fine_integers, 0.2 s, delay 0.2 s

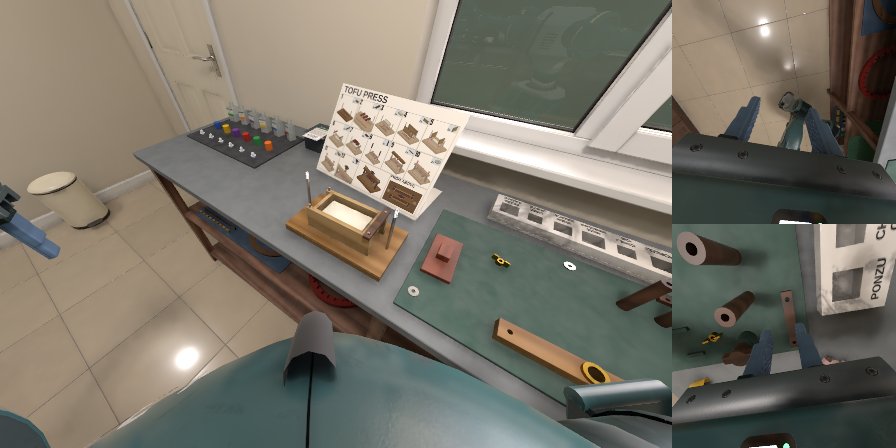R 246 -751 100, 0 1 -100, 78 -63 0, 30. L 328 429 218, -1 -1 -100, 42 -91 0, 60. Base. Camera 109 -6 480, 69 -6 -72, -8 -100 0
24553,-75095,9988,-28267,-13558,-135,2979,32830,42915,21800,30606,6814,-103,5957,0,0,0

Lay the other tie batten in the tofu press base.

24025,-77100,7185,-28665,-12937,-163,2979,32834,42908,21807,30612,6816,-104,5957,2,2,-1
